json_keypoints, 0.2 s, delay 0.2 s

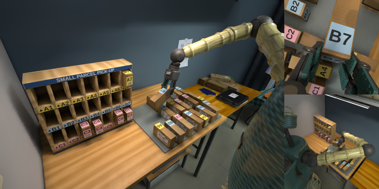R 620 -312 204, 4 22 -98, 98 -21 0, 42. Base. Camera 272 433 649, 51 -69 -51, -79 -61 4
{"arm": {"points": [614.4, -337.8, 320.9, 589.1, -305.3, 204.0, 650.0, -318.3, 203.7]}, "base": [0.0, 0.0, 0.000]}

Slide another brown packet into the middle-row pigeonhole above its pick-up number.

{"arm": {"points": [573.7, -256.3, 313.1, 567.1, -215.5, 196.7, 613.1, -251.9, 196.2]}}
